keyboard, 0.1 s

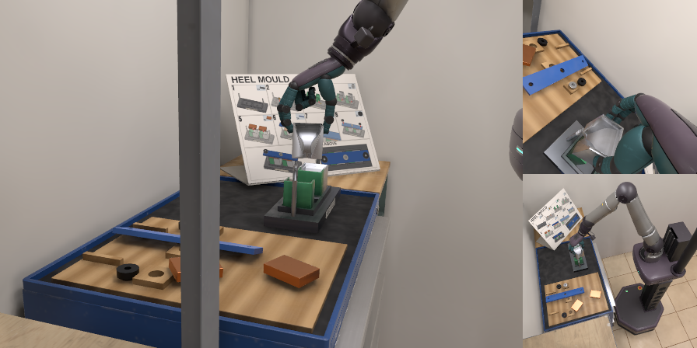R 95 154 986, 0 100 -1, -100 0 7, 52, tips 15 13 125, 24 80 125, 7 80 126, -10 43 56, -22 42 51. Base. Camera 357, 1 25 97, 100 -3 0

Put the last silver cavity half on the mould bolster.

> d1 f12 w13 e3 x15
